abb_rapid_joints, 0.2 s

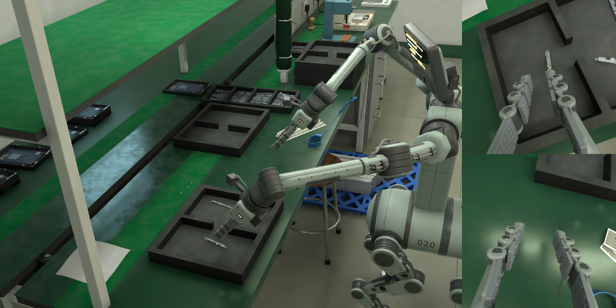R joints 135 -17 -116 76 -76 65 -93, 581 212 79, 61 0 -79, 0 -100 0, 46. L joints -35 115 15 37 -29 70 -57, 570 741 86, 60 -11 -79, -18 -98 0, 22. Torso joints 130. Camera 107 1692 927, 36 -79 -50, -92 -38 -6
T_ROB_R: MoveAbsJ [134.6,-16.9,-116.2,75.6,-75.6,64.7,-92.6], vmax, fine, tool0;
T_ROB_R: g_MoveTo 46.2;
T_ROB_L: MoveAbsJ [-35.1,114.8,14.8,37.0,-29.5,70.4,-56.7], vmax, fine, tool0;
T_ROB_L: g_MoveTo 22.3;
Set_torso [129.9];

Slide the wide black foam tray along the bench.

T_ROB_R: MoveAbsJ [134.6,-16.9,-116.2,75.6,-75.6,64.7,-92.5], vmax, fine, tool0;
T_ROB_L: MoveAbsJ [-31.2,110.3,13.8,35.9,-30.4,67.4,-57.1], vmax, fine, tool0;
T_ROB_L: g_MoveTo 46.3;
